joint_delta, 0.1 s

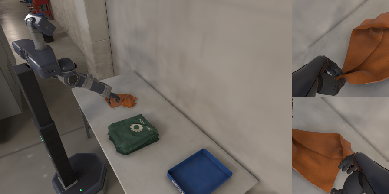R joints -2 47 -99 50 14 -55 97, 515 24 62, 0 0 -100, 99 -11 0, 54, tips 15 12 124, 21 81 125, 4 82 125, -13 82 122, -28 84 109. L joints 53 37 -93 59 25 -26 25, 551 233 58, 4 -1 -100, -99 12 -4, 0, tips 18 -47 121, 19 -62 126, 4 -57 125, -13 -52 121, -27 -54 109. Torso joints 800. Base. Camera -288 -1315 1231, 55 59 -59, 73 -68 -1

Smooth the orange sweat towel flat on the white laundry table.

R495501502493503506495501t500500500i500500500m500500500r500500500l500500500 L500508490497521507487500t501476487i500523491m501508497r500500500l500500500 B500500500
